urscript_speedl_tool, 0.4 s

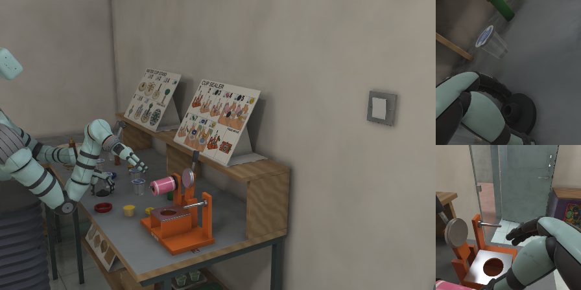R -269 479 1442, 65 71 27, 38 0 -92, 72, tips 12 -3 105, 18 81 106, 4 82 105. L -515 719 1782, 0 100 1, -96 1 -29, 64, tips 13 0 104, 18 -77 105, 4 -78 105. Base. Camera 731, 0 27 96, 100 0 0

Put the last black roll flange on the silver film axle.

speedl(in_tool([0.000, 0.000, 0.000, 0.00, 0.00, 0.00]), a=5) # right
rq_move(27) # right
set_thumb([0.000, 0.000, 0.000]) # right
set_index([0.000, 0.000, 0.000]) # right
set_middle([0.000, 0.000, 0.000]) # right
speedl(in_tool([0.000, 0.000, 0.000, 0.00, 0.00, 0.00]), a=5) # left
rq_move(99) # left
set_thumb([0.000, -0.015, 0.000]) # left
set_index([0.000, 0.019, 0.000]) # left
set_middle([0.000, 0.015, 0.000]) # left
set_base([0.000, 0.000, 0.000])
